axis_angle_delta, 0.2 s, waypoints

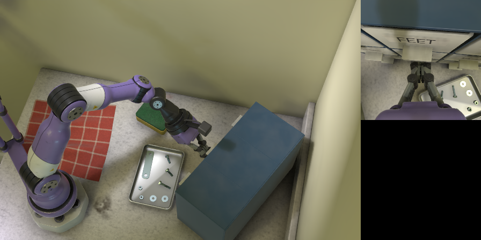R 374 -130 1015, 30 -61 -73, -90 -44 0, 0. Camera 40 -595 2280, 23 41 -88, 85 -52 -2

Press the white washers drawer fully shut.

position: -0.3 1.0 0.0; rotation: 0.65 0.50 0.58 0.2
